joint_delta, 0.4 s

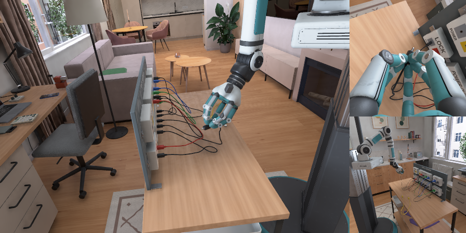R joints -51 51 127 -8 -42 107, 369 424 1021, 35 59 -73, 72 -67 -20, 10, tips 0 -12 145, 12 -4 145, 7 10 144, -7 12 146, -13 -6 145. Torso joints 943. Base. Camera 145 1029 1410, 45 -75 -48, -88 -47 -9

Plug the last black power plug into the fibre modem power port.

R466497446728546479496t500501499i500500500m499499500r501497499l502502499 B500500500
